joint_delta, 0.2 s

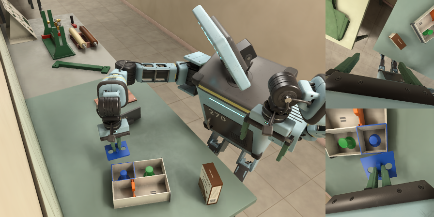R joints 123 38 -87 83 98 -98 -17, 566 -225 1046, -1 5 -100, 89 -45 -3, 10. L joints 1 136 63 106 138 -101 55, 362 236 1263, 0 0 -100, 0 -100 0, 110. Torso joints 426. Base. Camera 972 373 1843, -57 -51 -64, -69 72 4

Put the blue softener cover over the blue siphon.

R512427496434508506553490 L505501502496502496500500 T497 B500500500
